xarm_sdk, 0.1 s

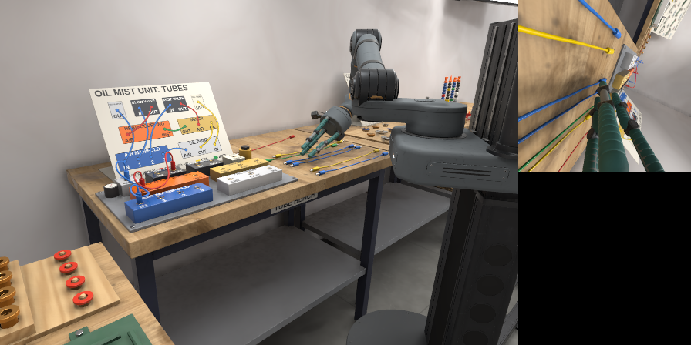R 411 -188 864, 50 71 -50, -56 70 44, 28. Base. Camera 253 963 1184, 26 -91 -33, -96 -28 0
arm.set_servo_cartesian([410.7, -187.9, 863.9, 138.6, 48.5, -174.7])
arm.set_gripper_position(186)
base.move(0.0, 0.0, 0.0)

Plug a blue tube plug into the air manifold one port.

arm.set_servo_cartesian([423.3, -165.9, 854.8, 138.6, 48.5, -175.2])
